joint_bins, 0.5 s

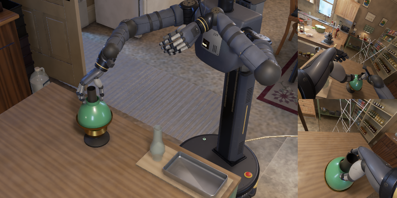R joints 84 17 -75 67 -131 73 -104, 733 -100 233, 11 28 -95, 93 -36 0, 56, tips 15 9 125, 21 80 126, 4 80 125, -12 76 122, -28 76 109. L joints 107 49 -64 135 53 -96 141, 485 76 517, 66 -59 -47, -71 -69 -13, 59, tips 15 -10 124, 21 -84 126, 4 -84 125, -12 -85 122, -28 -87 109. Torso joints 687. Camera 1307 1133 1288, -45 -64 -62, -82 58 0

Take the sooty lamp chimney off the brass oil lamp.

131 128 129 128 130 130 127 99 129 147 124 128 116 125 128 120 126 128 126 128 128 126 128 128 128 128 129 128 128 128 159 128 128 128 128 128 128 128 128 128 128 128 128 128 128 128 128
